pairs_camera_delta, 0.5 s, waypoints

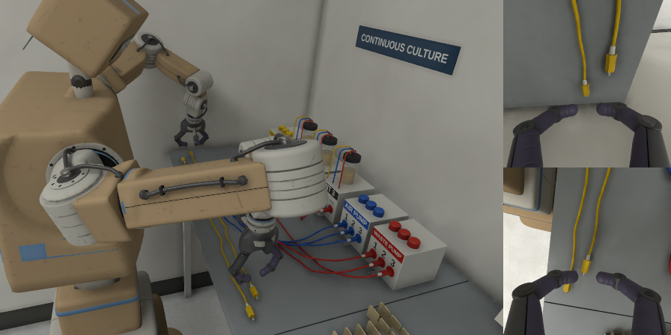R 8 250 812, -7 89 46, 86 -18 48, 24, tips 0 -20 130, 0 20 130. L -240 -88 1428, -20 61 76, -94 9 -32, 25, tips 0 21 130, 0 -20 131. Base. Camera 635, 7 -89 -46

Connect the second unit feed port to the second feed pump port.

R: position x=-3 y=+41 z=+21 rotation rx=-0.1 ry=-3.9 rz=-2.4 grip=+1 thumb thumb_x=+0 thumb_y=+0 thumb_z=+0 index index_x=+0 index_y=+0 index_z=+0 | L: position x=-2 y=+41 z=+21 rotation rx=+0.4 ry=-0.3 rz=-0.4 thumb thumb_x=+0 thumb_y=+1 thumb_z=-1 index index_x=+0 index_y=+0 index_z=+0 | base forward=+0 left=+0 turn_left=+0.0
